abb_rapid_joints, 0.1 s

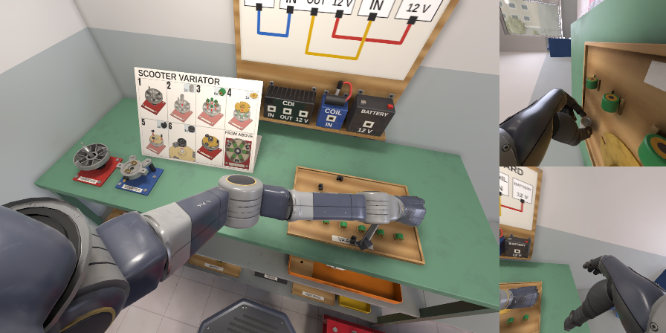R joints 97 50 -26 131 71 -100 27, 338 -410 1130, 46 15 -87, 81 -46 36, 96, tips 15 -12 123, 21 106 124, 4 106 125, -13 107 122, -28 104 102. L joints -26 58 -70 43 25 -24 -26, 541 -299 826, 74 -10 -67, 14 99 0, 10, tips 15 -30 125, 15 -65 126, 6 -44 75, -10 -40 66, -21 -39 60. Torso joints 568. Base. Head 18 52. Camera 104 21 1423, 59 19 -78, 31 -95 0
T_ROB_R: MoveAbsJ [96.8,50.4,-25.7,130.7,71.3,-99.7,27.3], vmax, fine, tool0;
T_ROB_R: g_MoveTo 96.0;
T_ROB_R: Set_thumb [15.0,-12.1,123.1];
T_ROB_R: Set_index [21.1,105.7,124.2];
T_ROB_R: Set_middle [4.0,106.3,125.3];
T_ROB_R: Set_ring [-12.5,106.7,121.6];
T_ROB_R: Set_little [-28.1,104.4,102.2];
T_ROB_L: MoveAbsJ [-26.5,58.0,-70.5,42.9,24.8,-24.4,-26.4], vmax, fine, tool0;
T_ROB_L: g_MoveTo 9.7;
T_ROB_L: Set_thumb [14.9,-29.5,125.2];
T_ROB_L: Set_index [15.1,-64.7,126.2];
T_ROB_L: Set_middle [6.1,-43.8,74.6];
T_ROB_L: Set_ring [-9.9,-40.4,66.4];
T_ROB_L: Set_little [-21.3,-39.0,59.9];
Set_torso [568.1];
Set_base [0.0,0.0,0.0];
Set_head [18.0,51.6];

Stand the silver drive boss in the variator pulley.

T_ROB_L: MoveAbsJ [-26.5,58.1,-70.5,42.7,25.1,-24.3,-26.6], vmax, fine, tool0;
T_ROB_L: g_MoveTo 0.0;
T_ROB_L: Set_thumb [16.9,-46.5,119.2];
T_ROB_L: Set_index [18.1,-47.7,120.2];
T_ROB_L: Set_middle [6.1,-43.8,71.6];
T_ROB_L: Set_ring [-9.9,-40.4,63.4];
T_ROB_L: Set_little [-21.3,-39.0,56.9];
Set_head [17.9,51.5];
